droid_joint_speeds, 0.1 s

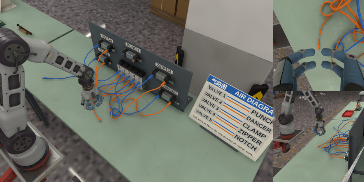R joints 3 16 130 -8 36 14, 679 -42 121, -2 -8 -100, 98 -18 0, 14, tips 19 -15 130, 18 15 130, -18 15 130, -18 -15 130. Torso joints 402. Base. Camera 278 -740 1089, 50 45 -74, 65 -76 -2

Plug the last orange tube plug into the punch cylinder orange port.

[0.01, 0.38, 0.09, -0.10, -0.46, 0.20, 0.89, 0.000, 0.000, 0.000, 0.000, 0.000, 0.000, 0.000, 0.000, 0.000, 0.000, 0.000, 0.000, 0.000, 0.000, 0.000, 0.00]
